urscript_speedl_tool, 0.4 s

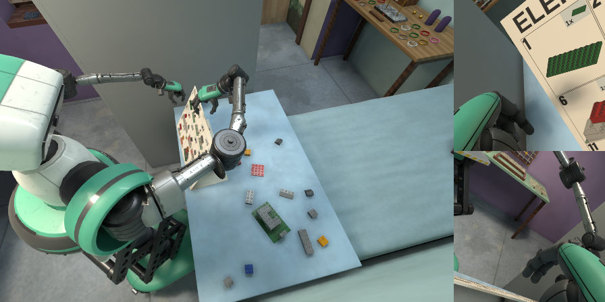R -113 680 630, -21 98 0, -98 -21 -1, 44, tips 14 18 124, 23 76 126, 6 76 125, -10 40 66, -22 39 60. L -284 829 846, 0 100 0, -87 0 -50, 14, tips 15 -27 124, 15 -67 125, 7 -43 74, -10 -40 66, -21 -39 60. Base. Camera 1697, -2 85 53, 100 3 0

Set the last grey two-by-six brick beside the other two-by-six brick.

speedl(in_tool([-0.001, 0.018, -0.089, 0.00, 0.00, 0.00]), a=5) # right
rq_move(139) # right
set_thumb([0.000, 0.000, 0.000]) # right
set_index([0.000, 0.000, 0.000]) # right
set_middle([0.000, 0.000, 0.000]) # right
set_ring([0.000, 0.000, 0.000]) # right
set_little([0.000, 0.000, 0.000]) # right
speedl(in_tool([0.000, 0.000, 0.000, 0.00, 0.00, 0.00]), a=5) # left
rq_move(219) # left
set_thumb([0.000, 0.000, 0.000]) # left
set_index([0.000, 0.000, 0.000]) # left
set_middle([0.000, 0.000, 0.000]) # left
set_ring([0.000, 0.000, 0.000]) # left
set_little([0.000, 0.000, 0.000]) # left
set_base([0.000, 0.000, 0.000])
